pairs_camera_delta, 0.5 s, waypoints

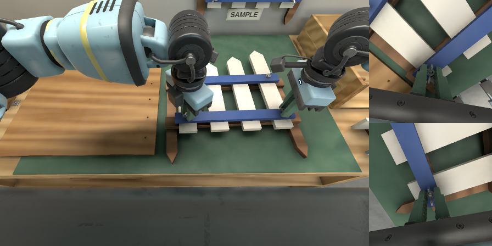R 279 -37 454, 0 50 86, 8 -86 50, 14. L 9 -27 447, 0 50 87, 60 69 -40, 14. Base. Head 0 60. Camera 1248, 0 -50 -87

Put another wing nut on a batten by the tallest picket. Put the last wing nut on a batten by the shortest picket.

R: position x=+0 y=+0 z=+1 rotation rx=-0.5 ry=+31.1 rz=+53.9 grip=-14 | L: position x=-1 y=+0 z=+0 rotation rx=+0.3 ry=+32.4 rz=+55.9 grip=-14 | base forward=+0 left=+0 turn_left=+0.0
